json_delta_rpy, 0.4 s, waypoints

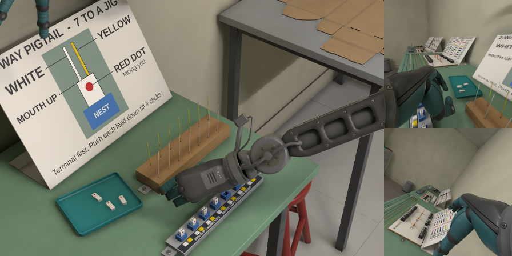R 517 -79 404, 41 7 -91, 90 15 41, 96, tips 15 -12 123, 21 106 124, 4 106 125, -13 107 122. L 343 124 72, 15 -65 -74, -98 -2 -18, 7, tips 18 -31 107, 18 -63 108, 7 -43 74, -10 -41 66. Base. Camera 830 818 941, -47 -61 -64, -79 62 -1

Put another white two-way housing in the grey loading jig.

{"right": {"position": {"x": 0.1, "y": -0.1, "z": 0.1}, "rotation": {"roll": 0.1, "pitch": 0.0, "yaw": 0.0}, "thumb": {"thumb_x": 0.0, "thumb_y": 0.1, "thumb_z": 0.0}}, "left": {"position": {"x": 62.8, "y": -41.6, "z": -9.5}, "rotation": {"roll": 24.9, "pitch": 3.2, "yaw": 2.7}, "index": {"index_x": 0.0, "index_y": -0.1, "index_z": 0.0}, "middle": {"middle_x": 0.0, "middle_y": -0.1, "middle_z": 0.6}, "ring": {"ring_x": 0.0, "ring_y": 0.0, "ring_z": 0.1}}}
